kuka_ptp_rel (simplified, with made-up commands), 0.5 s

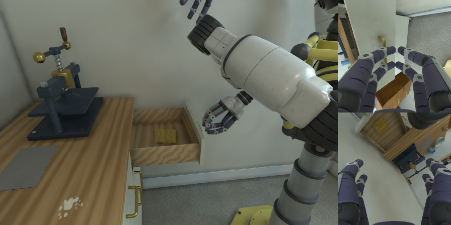R joints 159 10 -122 81 -27 60 136, 654 87 1360, 39 42 -82, -20 91 37, 202, tips 29 -117 235, 29 116 235, -29 116 235, -29 -116 235. L joints 112 -14 -120 113 -94 97 -13, 518 42 741, 52 53 -67, -47 -47 -74, 5, tips 29 22 235, 29 -9 235, -29 -9 235, -29 14 235. Torso joints 482. Camera 82 948 1350, 56 -69 -46, -78 -62 -1

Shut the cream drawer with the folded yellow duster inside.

L: PTP_REL {A1 0.25, A2 1.61, A3 -0.87, A4 0.59, A5 -1.03, A6 -0.68, A7 -0.87}
L: GRIP(0.0)
L: SET_thumb({thumb_x 0.0, thumb_y -9.5, thumb_z 0.1})
L: SET_ring({ring_x 0.0, ring_y -2.6, ring_z 0.2})
